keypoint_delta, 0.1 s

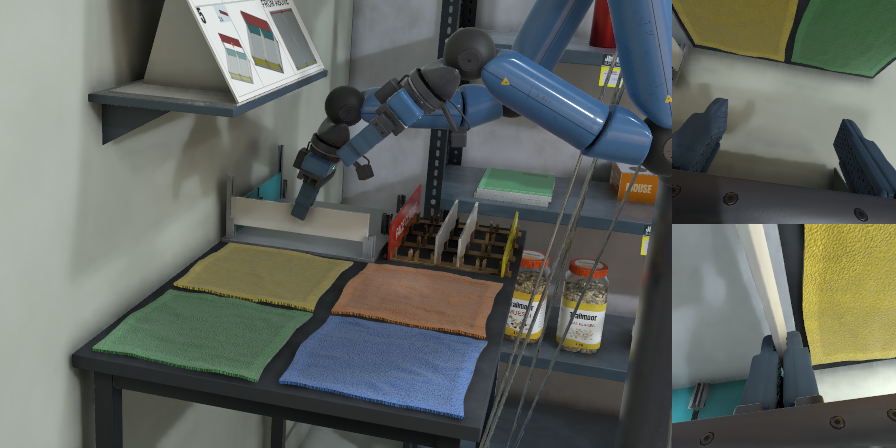R -40 493 1668, -32 94 9, -26 0 -97, 8. L 49 298 1361, -68 71 19, -27 -1 -96, 94. Base. Camera 1395, 2 30 96, 100 -6 0

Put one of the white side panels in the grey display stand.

R501511500498500495501500504 L500500500 B500500500
